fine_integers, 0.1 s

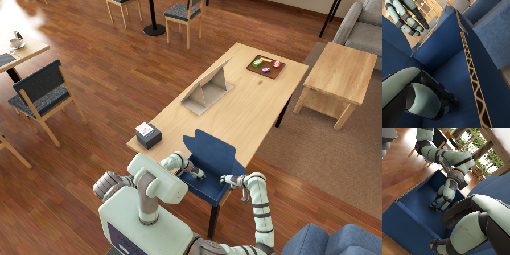R 456 -128 111, 1 17 -99, 4 99 17, 29, tips 12 19 104, 18 61 105, 4 61 105. L 453 24 13, 7 -17 -98, -38 91 -18, 0, tips 12 -41 101, 20 -35 103, 3 -38 103. Base. Camera -91 -295 1195, 54 37 -76, 57 -82 -1
45587,-12763,11057,662,31255,2619,2948,1248,1898,10437,1791,6098,10529,389,6114,10500,45307,2392,1264,-6111,30300,-2757,0,1184,-4112,10094,1961,-3528,10306,310,-3824,10259,0,0,0

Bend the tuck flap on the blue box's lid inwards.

45641,-14008,13745,1791,31127,4750,4429,1251,1086,10436,1788,6799,10519,306,6777,10489,45342,2538,368,-6134,30337,-2648,53,1327,-4929,9734,1767,-3166,10158,325,-3711,10296,-3,1,2
